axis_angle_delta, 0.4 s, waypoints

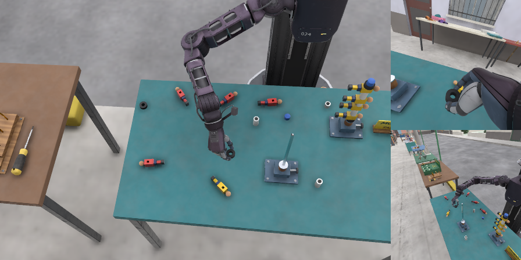R 565 -297 113, 8 46 -89, 98 -18 -1, 16, tips 13 19 104, 12 59 105, 5 36 58, -8 35 51, -18 33 46. Base. Camera 1122 -274 1394, -45 -11 -89, -7 99 -8

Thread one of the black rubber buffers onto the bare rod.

position: 0.0 0.0 2.4; gripper: 0.2; thumb: -0.1 0.4 -0.1; index: 0.2 -0.5 -0.1; middle: 0.0 0.0 0.0; ring: 0.0 0.0 0.0; little: 0.0 0.0 0.0
